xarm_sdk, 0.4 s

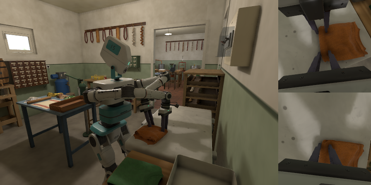R 477 80 869, 4 -11 -99, 0 -99 11, 32. L 362 79 872, 41 -10 -91, 0 -99 11, 32. Base. Camera 907 -765 1388, -60 76 -24, 79 62 -1
right.set_servo_cartesian([477.4, 79.5, 868.9, 173.8, -2.2, 0.3])
right.set_gripper_position(215)
left.set_servo_cartesian([361.9, 79.2, 871.9, 173.1, -23.9, 3.0])
left.set_gripper_position(211)
base.move(0.0, 0.0, 0.0)

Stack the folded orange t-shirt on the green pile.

right.set_servo_cartesian([477.6, 70.7, 868.2, 174.0, -1.8, 0.3])
right.set_gripper_position(163)
left.set_servo_cartesian([361.7, 71.1, 872.1, 173.3, -23.6, 2.9])
left.set_gripper_position(158)
base.move(0.0, -0.1, 0.0)
